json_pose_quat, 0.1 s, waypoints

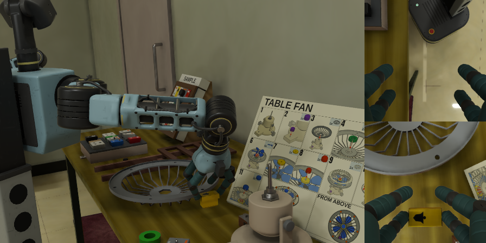R 77 -608 85, 26 38 -88, 82 -57 0, 26, tips 19 -23 130, 19 19 130, -19 29 132, -19 -29 131. L 292 285 151, -13 -22 -97, -87 50 0, 78, tips 19 47 131, 19 -47 131, -19 -47 131, -19 47 131. Base. Camera -727 -1148 481, 78 58 -23, 59 -81 -6
{"right": {"position": [0.077, -0.608, 0.085], "rotation": [0.111, -0.859, -0.453, -0.213], "gripper": 0.026, "thumb": [0.019, -0.023, 0.130], "index": [0.019, 0.019, 0.130], "middle": [-0.019, 0.029, 0.132], "ring": [-0.019, -0.029, 0.131]}, "left": {"position": [0.292, 0.285, 0.151], "rotation": [0.113, 0.496, -0.859, 0.065], "gripper": 0.078, "thumb": [0.019, 0.047, 0.131], "index": [0.019, -0.047, 0.131], "middle": [-0.019, -0.047, 0.131], "ring": [-0.019, 0.047, 0.131]}, "base": [0.000, 0.000, 0.000]}

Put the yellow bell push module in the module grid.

{"right": {"position": [0.136, -0.499, 0.131], "rotation": [0.167, -0.705, -0.667, -0.175], "gripper": 0.036, "thumb": [0.019, -0.026, 0.131], "index": [0.019, 0.027, 0.131], "middle": [-0.019, 0.023, 0.131], "ring": [-0.019, -0.023, 0.131]}, "left": {"position": [0.293, 0.285, 0.151], "rotation": [0.115, 0.496, -0.858, 0.068], "ring": [-0.019, 0.046, 0.131]}}
